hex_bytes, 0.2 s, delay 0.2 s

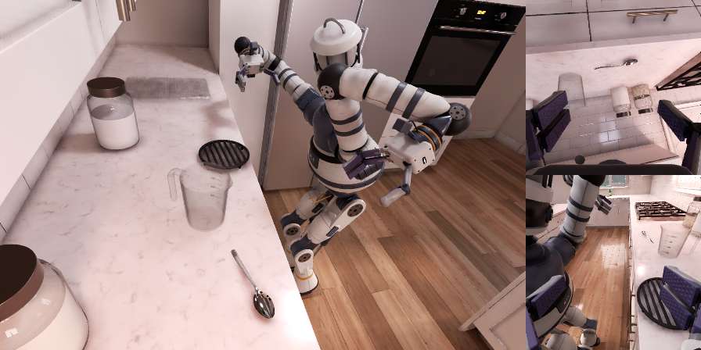R 33 356 986, 36 34 -87, -93 5 -36, 120. L 257 362 462, -73 60 -33, 30 -16 -94, 115. Camera 572, 7 61 79, 99 -11 0

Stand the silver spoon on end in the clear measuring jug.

8008008008008008000007998CB9DF93D86F8F8395
